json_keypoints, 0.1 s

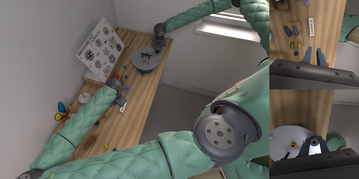R 758 -194 120, 0 0 -100, -65 -76 0, 30. L 537 328 180, 0 0 -100, -95 -31 0, 18. Base. Camera 125 475 1073, 42 -28 -86, -61 -79 -4
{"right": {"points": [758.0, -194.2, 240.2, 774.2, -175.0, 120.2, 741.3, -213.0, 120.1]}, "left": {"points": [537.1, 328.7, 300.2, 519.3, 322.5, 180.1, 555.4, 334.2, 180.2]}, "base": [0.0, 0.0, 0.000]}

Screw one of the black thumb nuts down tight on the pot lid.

{"right": {"points": [758.2, -194.5, 237.8, 767.3, -190.6, 117.8, 748.6, -197.9, 117.8]}, "left": {"points": [537.4, 328.6, 300.1, 519.6, 322.5, 180.1, 555.7, 334.2, 180.1]}}
